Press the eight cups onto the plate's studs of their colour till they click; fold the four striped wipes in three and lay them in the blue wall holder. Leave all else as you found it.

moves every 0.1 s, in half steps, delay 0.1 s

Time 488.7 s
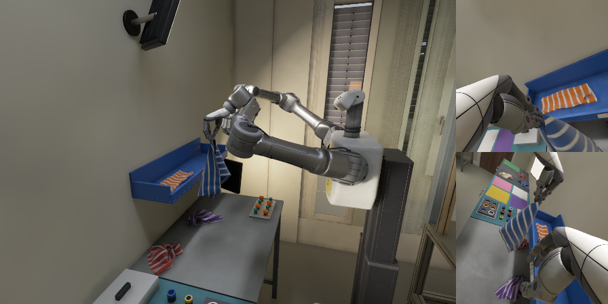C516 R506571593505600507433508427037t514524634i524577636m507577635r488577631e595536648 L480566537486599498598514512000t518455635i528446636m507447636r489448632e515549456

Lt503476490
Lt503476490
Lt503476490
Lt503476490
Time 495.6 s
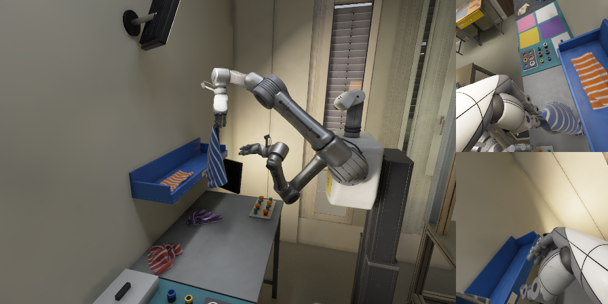C516 R517597585405526517518501598045t514520634i524581636m507582635r488582631e586659584 L487556563498591542494458591000t518454635i528446636m507448636r489448632e542513498

Lt503476490
Lt503476490
Lt503476490
Lt503476490
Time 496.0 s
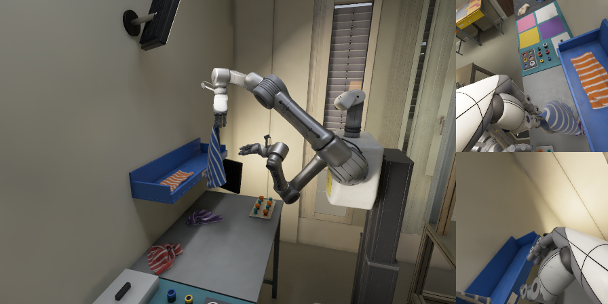C516 R517597585405526517518500598045t514520634i524581636m507582635r488582631e586659584 L487556563498591542494458591000t518454635i528446636m507448636r489448632e542513498

L503498497501498502500t503476490
Lt503476490
Lt503476490
Lt503476490
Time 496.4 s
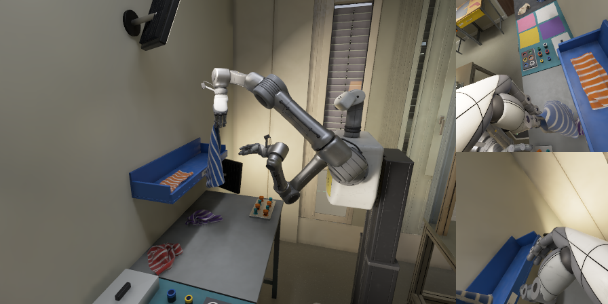C516 R517597585405526517518500598045t514520634i524581636m507582635r488582631e586659584 L487556563497591542493458590000t518454635i528446636m507448636r489448632e542513498

L504500499t503476490
Lt503476490
Lt503476490
Lt503476490
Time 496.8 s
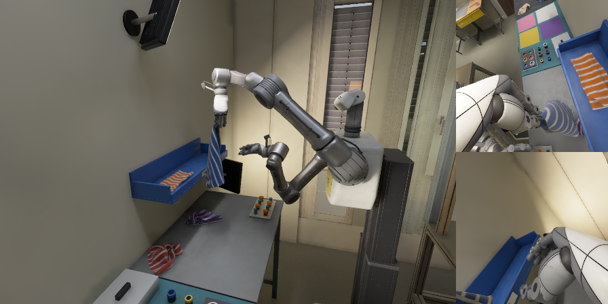C516 R517597585405526517518500598045t514520634i524581636m507582635r488582631e586659584 L487556563497591542493458590000t518454635i528446636m507448636r489448632e542513498

Lt503476490
Lt503476490
Lt503476490
Lt503476490
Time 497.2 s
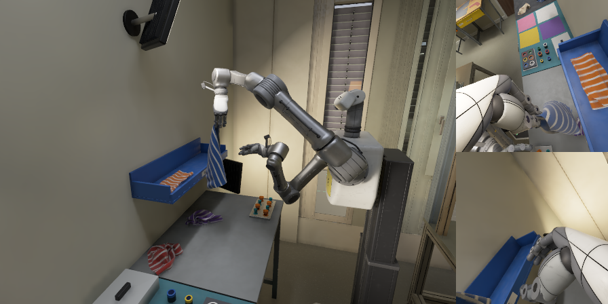C516 R517597585405526517518500598045t514520634i524581636m507582635r488582631e586659584 L487556563497591542493458590000t518454635i528446636m507448636r489448632e542513498

Lt503476490
Lt503476490
Lt503476490
Lt503476490
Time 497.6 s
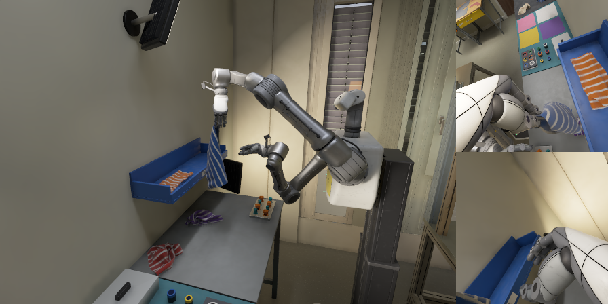C516 R517597585405526517518500598045t514520634i524581636m507582635r488582631e586659584 L487556563497591542493458590000t518454635i528446636m507448636r489448632e542513498

Lt503476490
Lt503476490
Lt503476490
Lt503476490
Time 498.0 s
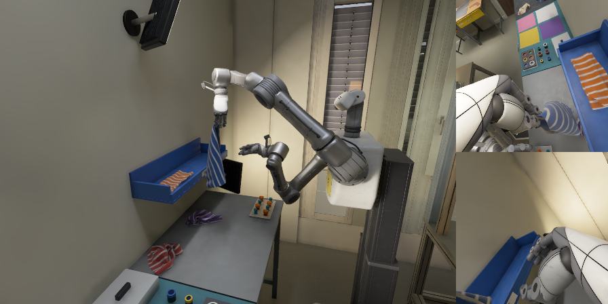C516 R517597585405526517518500598045t514520634i524581636m507582635r488582631e586659584 L487556563497591542493458590000t518454635i528446636m507448636r489448632e542513498

Lt503476490
Lt503476490
Lt503476490
Lt503476490
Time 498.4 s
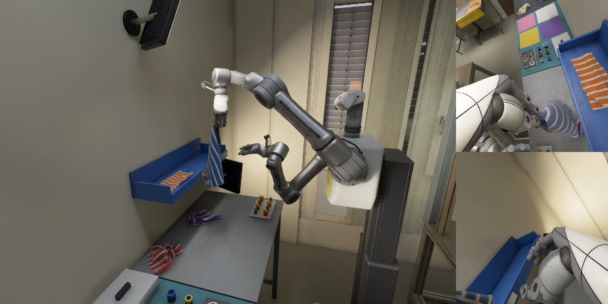C516 R517597585405526517518500598045t514520634i524581636m507582635r488582631e586659584 L487556563497591542493458590000t518454635i528446636m507448636r489448632e542513498

Lt503476490
Lt503476490
Lt503476490
Lt503476490
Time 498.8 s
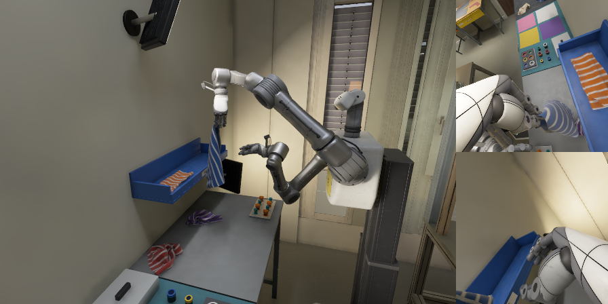C516 R517597585405526517518500598045t514520634i524581636m507582635r488582631e586659584 L487556563497591542493458590000t518454635i528446636m507448636r489448632e542513498

Lt503476490
Lt503476490
Lt503476490
Lt503476490
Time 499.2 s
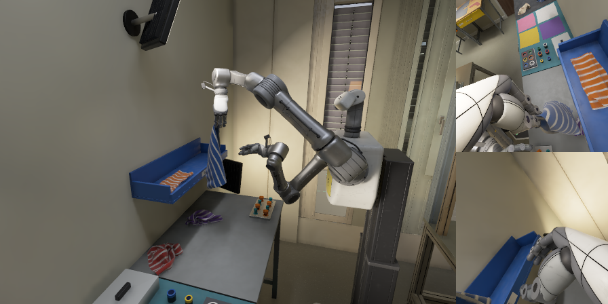C516 R517597585405526517518500598045t514520634i524581636m507582635r488582631e586659584 L487556563497591542493458590000t518454635i528446636m507448636r489448632e542513498

Lt503476490
Lt503476490
Lt503476490
L503498497498504501500t503476490
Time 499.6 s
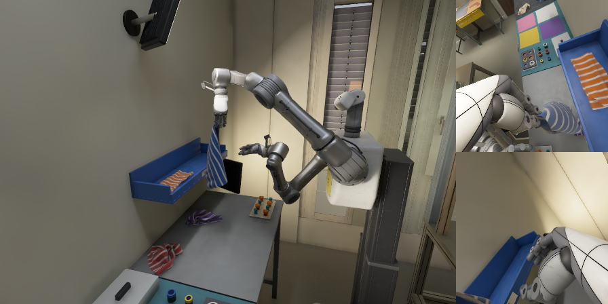C516 R517597585405526517518500598045t514520634i524581636m507582635r488582631e586659584 L487556563497591542493458590000t518454635i528446636m507448636r489448632e542513498

L503496495492510503500t503476490
L502496493487516506500t503476490e509502522
L502496493482522508500t503476490e520496527
L502496493480526511500t503476490
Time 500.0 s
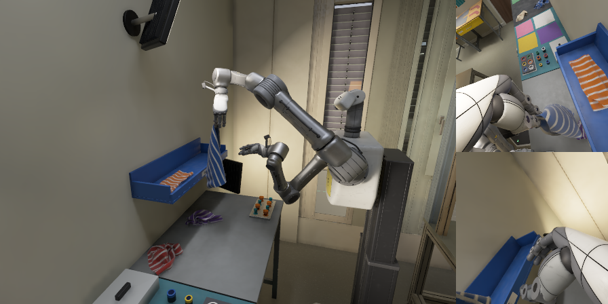C516 R517597585405526517518500598045t514520634i524581636m507582635r488582631e586659584 L487556562498593538500462593000t518454635i528446636m507448636r489448632e543513499

L502494493478528511500t503476490
L501496491478528511500t503476490e511500515
L501496489480528509500t503476490e506500511
L501496489480526509500t503476490e501502502
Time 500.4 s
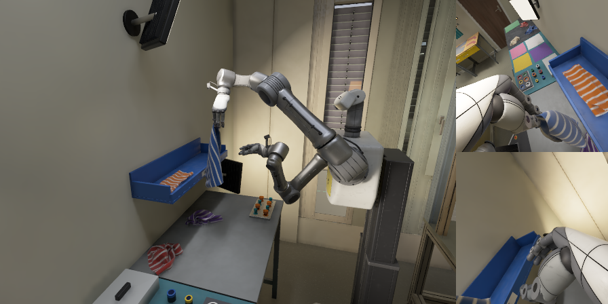C516 R517597585405526517518500598045t514520634i524581636m507582635r488582631e586659584 L486556560497597524521477595000t518454635i528447636m507448636r489448632e546511502

L501496489478526511500t503476490
L501498489478526511500t503476490
L503498491480528511500t503476490
L503496491480528511500t503476490
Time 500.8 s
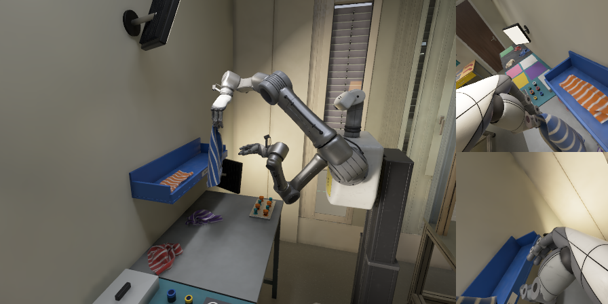C516 R517597585405526517518500598045t514520634i524581636m507582635r488582631e586659584 L486555558494599510540493592000t518454635i528447635m507448636r489448632e547509501

L503496491478528511500t503476490
L503498491478526509500t503476490
L503498489480526509500t503476490
L501498489480528511500t503476490
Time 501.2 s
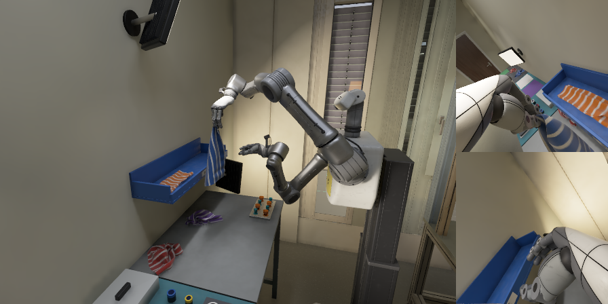C516 R517596585405526517518500598045t514520634i524581636m507582635r488582631e586659584 L485555556487599496557510582000t518454635i528447635m507448636r489448632e549507499

L503496489480528511500t503476490
L503498491480528509500t503476490
L503498491480526509500t503476490e508490491
L503498489478526511500t503476490
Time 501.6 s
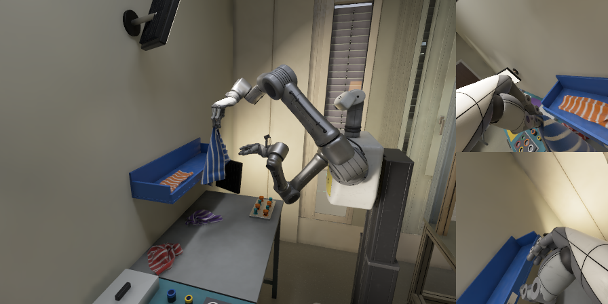C516 R517596585405526517518500598045t514520634i524581636m507582635r488582631e586659584 L485555553479597485571525566000t518454635i528447635m507448636r489448632e550504496

L503496491478528511500t503476490
L503498489480528509500t503476490
L503498489480526509500t503476490
L503500489480526511500t503476490
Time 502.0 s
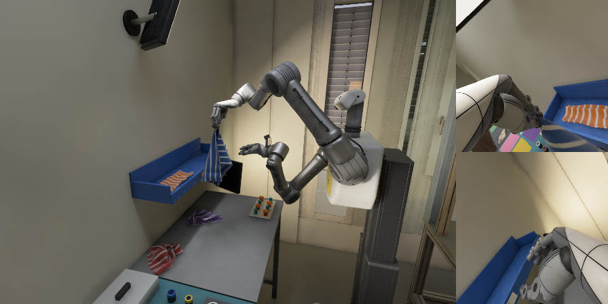C516 R517596585405526517518500598045t514520634i524581636m507582635r488582631e586659584 L484554551469592476580539546000t518454635i528447635m507448636r489448632e552501492

L504500488480528511500t503476490
L504498488482526508500t503476490
L503498489484522508500t503476490
L501498491485518507500t503476490e502496487
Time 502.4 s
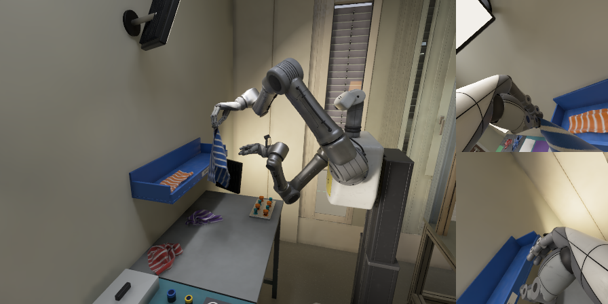C516 R517597585405526517518500598045t514520634i524581636m507582635r488582631e586659584 L484554549457585470583550524000t518454635i528447635m507448636r489448632e553499487

L503500495491514505500t503476490e503496491
L503498497494508502500t503476490
Lt503476490
L504498499t503476490
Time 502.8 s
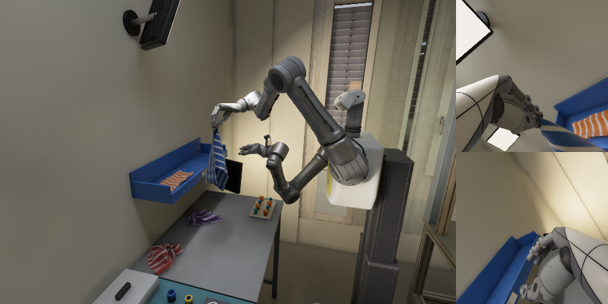C516 R517596585405526517518500598045t514520634i524581636m507582635r488582631e586659584 L484554547451581468583555511000t518454635i528447635m507448636r489448632e554498484

Lt503476490
Lt503476490
Lt503476490
Lt503476490
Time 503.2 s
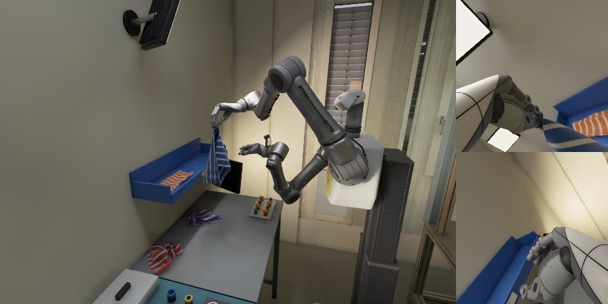C516 R517597585405526517518500598045t514520634i524581636m507582635r488582631e586659584 L484554547451581468583554511000t518454635i528447635m507448636r489448632e554498484

Lt503476490
Lt503476490
Lt503476490
Lt503476490
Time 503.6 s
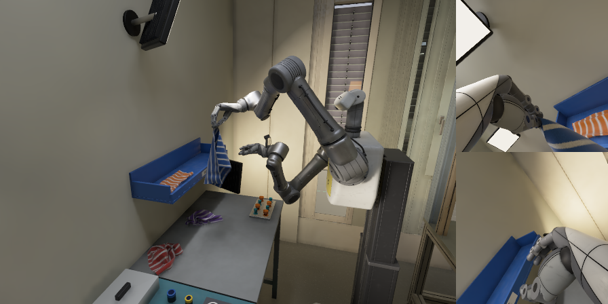C516 R517596585405526517518500598045t514520634i524581636m507582635r488582631e586659584 L484554547451581468583554511000t518454635i528447635m507448636r489448632e554498484

Lt503476490
Lt503476490
Lt503476490
Lt503476490
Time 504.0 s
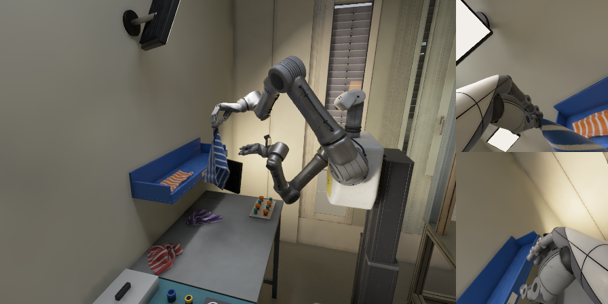C516 R517597585405526517518500598045t514520634i524581636m507582635r488582631e586659584 L484554547451581468583554511000t518454635i528447635m507448636r489448632e554498484

Lt503476490
Lt503476490
Lt503476490
Lt503476490
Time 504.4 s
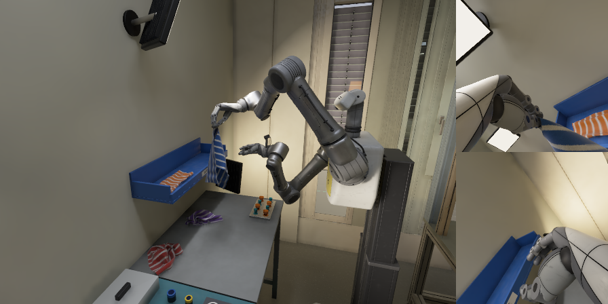C516 R517597585405526517518500598045t514520634i524581636m507582635r488582631e586659584 L484554547451581468583554511000t518454635i528447635m507448636r489448632e554498484

Lt503476490
Lt503476490
Lt503476490
Lt503476490
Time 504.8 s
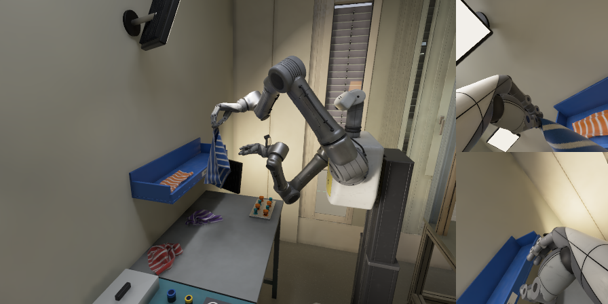C516 R517597585405526517518500598045t514520634i524581636m507582635r488582631e586659584 L484554547451581468583554511000t518454635i528447635m507448636r489448632e554498484

Lt503476490
Lt503476490
Lt503476490
Lt503476490
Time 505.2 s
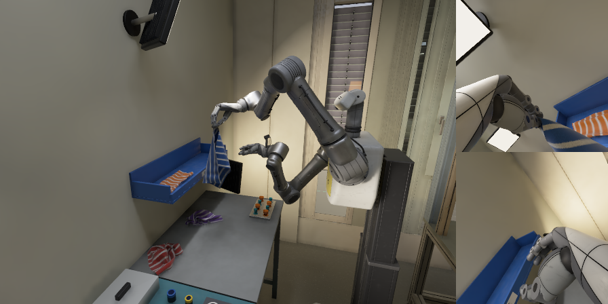C516 R517597585405526517518500598045t514520634i524581636m507582635r488582631e586659584 L484554547451581468583554511000t518454635i528447635m507448636r489448632e554498484

Lt503476490
Lt503476490
Lt503476490
Lt503476490
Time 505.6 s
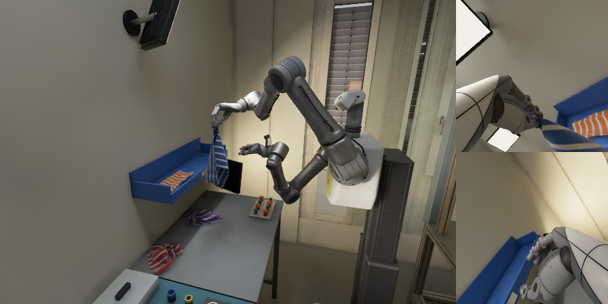C516 R517597585405526517518500598045t514520634i524581636m507582635r488582631e586659584 L484554547451581468583554511000t518454635i528447635m507448636r489448632e554498484

Lt503476490
Lt503476490
Lt503476490
Lt503476490
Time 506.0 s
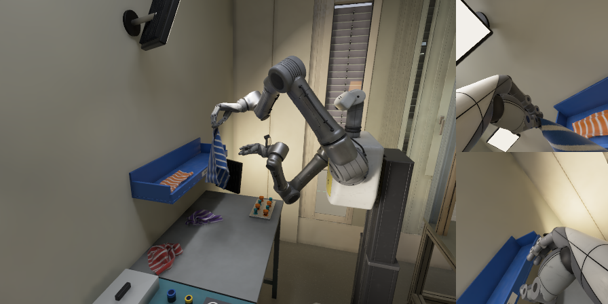C516 R517597585405526517518500598045t514520634i524581636m507582635r488582631e586659584 L484554547451581468583554511000t518454635i528447635m507448636r489448632e554498484

Lt503476490
Lt503476490
Lt503476490
Lt503476490
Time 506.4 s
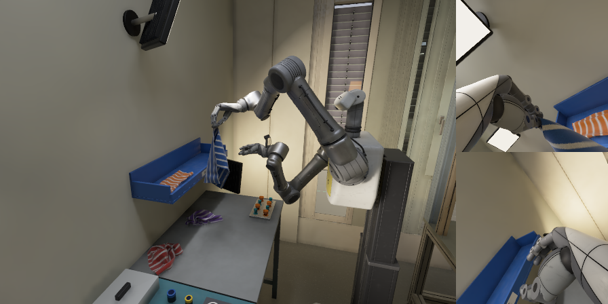C516 R517597585405526517518500598045t514520634i524581636m507582635r488582631e586659584 L484554547451581468583554511000t518454635i528447635m507448636r489448632e554498484

Lt503476490
Lt503476490
Lt503476490
Lt503476490
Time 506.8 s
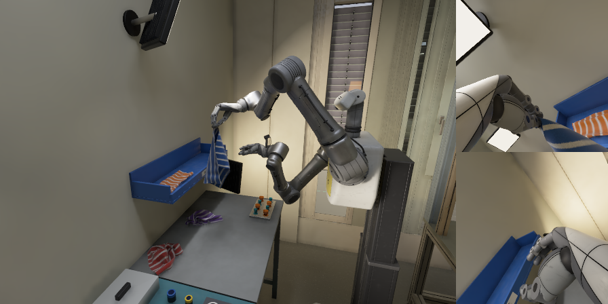C516 R517597585405526517518500598045t514520634i524581636m507582635r488582631e586659584 L484554547451581468583554511000t518454635i528447635m507448636r489448632e554498484

Lt503476490
Lt503476490
Lt503476490
Lt503476490
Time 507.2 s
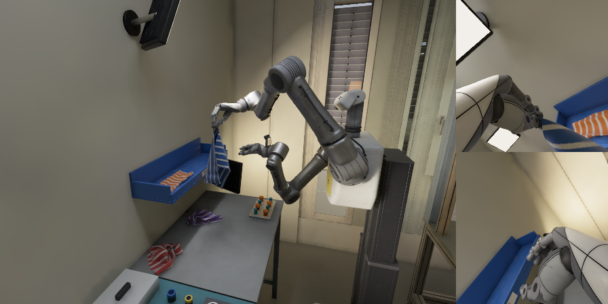C516 R517597585405526517518500598045t514520634i524581636m507582635r488582631e586659584 L484554547451581468583554511000t518454635i528447635m507448636r489448632e554498484

Lt503476490
Lt503476490
Lt503476490
Lt503476490
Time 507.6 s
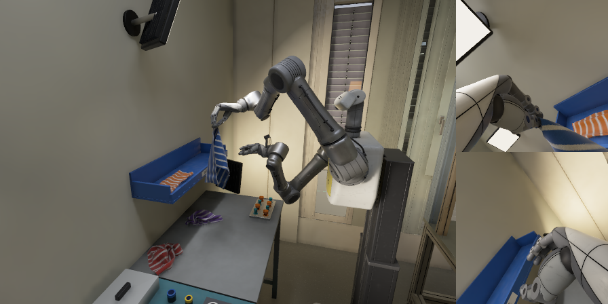C516 R517597585405526517518500598045t514520634i524581636m507582635r488582631e586659584 L484554547451581468583554511000t518454635i528447635m507448636r489448632e554498484

Lt503476490
Lt503476490
Lt503476490
Lt503476490
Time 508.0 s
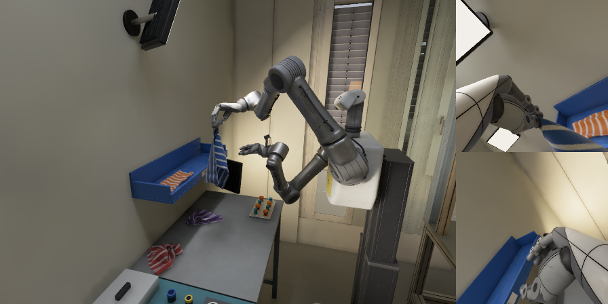C516 R517597585405526517518500598045t514520634i524581636m507582635r488582631e586659584 L484554547451581468583554511000t518454635i528447635m507448636r489448632e554498484

Lt503476490
Lt503476490
Lt503476490
Lt503476490
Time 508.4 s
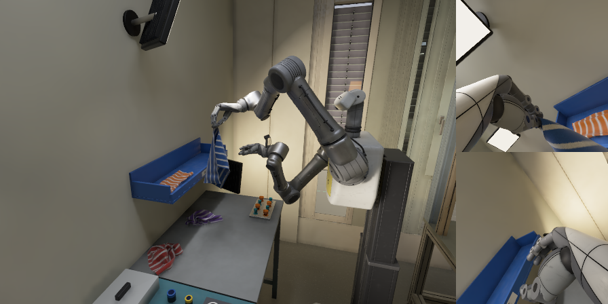C516 R517597585405526517518500598045t514520634i524581636m507582635r488582631e586659584 L484554547451581468583554511000t518454635i528447635m507448636r489448632e554498484

Lt503476490
Lt503476490
R503500501 L503492503499502503500t503476490
R504500505 L503476509498504507500t503476490
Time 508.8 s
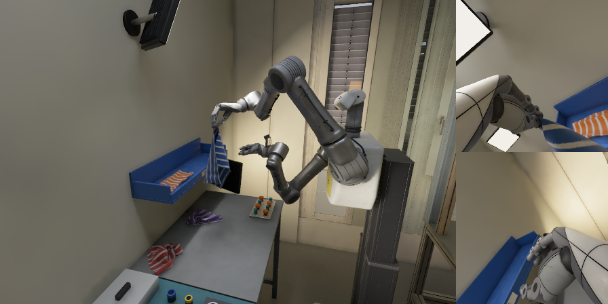C516 R517597585405526517518500598045t514520634i524581636m507582635r488582631e586659584 L484554548451581468583554511000t518454635i528447635m507448636r489448632e554498484

R508502510500498500500 L505458515497506509500t503476490
R509502514 L506442523496508514500t503476490
R509502516501498502500 L508432529495508516500t503476490
R509502516501498502500e511506522 L506430532493510517500t503476490e523490518
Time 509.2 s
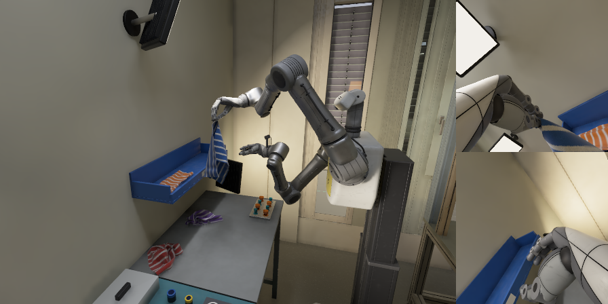C516 R518597587405526516517500599045t514520634i524581636m507582635r488582631e587660585 L484545551444576468579561506000t518454635i528447635m507448636r489448632e556496485

R509504516 L504430530493510517500t503476490
R509504516500496500500 L501432534495510516500t503476490
R507504515 L492442539497510516500t503476490
R507504515 L476460548498508513500t503476490
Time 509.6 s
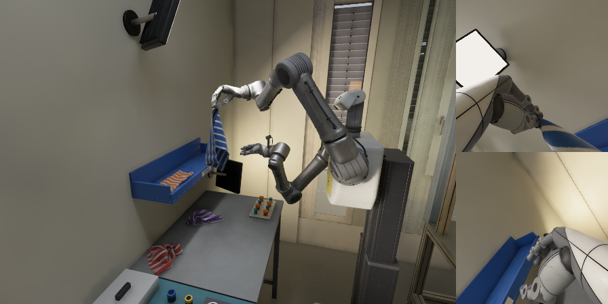C516 R520598591404526514514500599045t514520634i524581636m507582635r488582631e590661589 L483530559433568469572570498000t518455635i528447635m507448636r489448632e561494488

R507504515501498502500 L463476554497506511500t503476490e487524551
R508504516 L456490559499506509500t503476490e483532556
R510504518501498502500 L456494559501506508500t503476490e478538556
R509504516 L456496557500506506500t503476490e477544556
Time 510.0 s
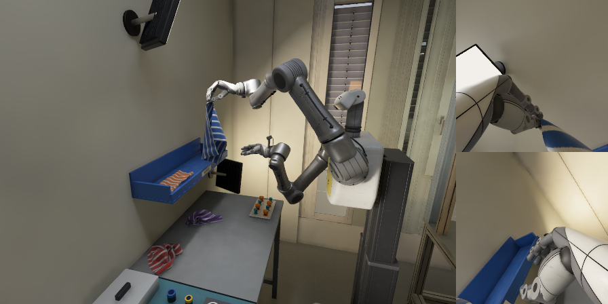C516 R521600594404525513513500599045t514520634i524581636m507582635r488582631e593663592 L475526571428563471567574494000t518455635i528447635m507448636r489448632e559498497

R509504514500496500500 L456496557500506506500t503476490e477548558
R509504514500496500500 L454496558501508508500t503476490e475552559
R509502514 L454498558501508508500t503476490e475558559
R509502514501498502500 L456498557500506506500t503476490
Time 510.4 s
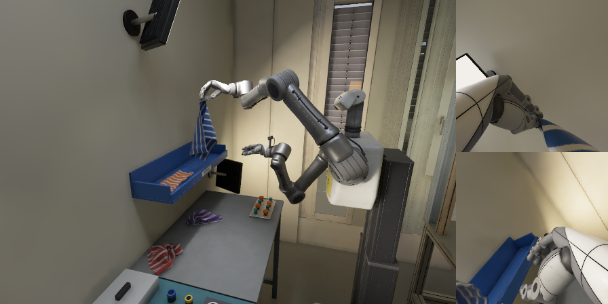C516 R522601598404525510511500599045t514520634i524581636m507582635r488582631e596664595 L465525583425560473564576492000t518455635i528447635m507448636r489448632e555507509

R509504514 L458506552500506506500t503476490e466576556
R509504514501498502500 L465520546500506506500t503476490e458582544
R508504512 L473536532502504506500t503476490e459574530
R508502512500496500500 L486550515t503476490
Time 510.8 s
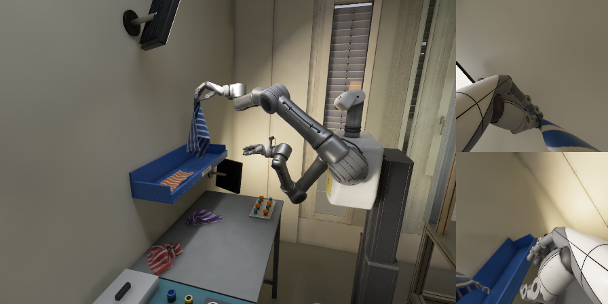C516 R523602601403524509510500600045t514520634i524581636m507582635r488582631e600666598 L457527595422558475562578489000t518455635i528447635m507448636r489448632e550521520

R508502512 L497556503t503476490
R511504513501498502500e520504521 L504556499t503476490
R508504512501498502500 L504556501t503476490
R507506515501498502500 L503558501t503476490
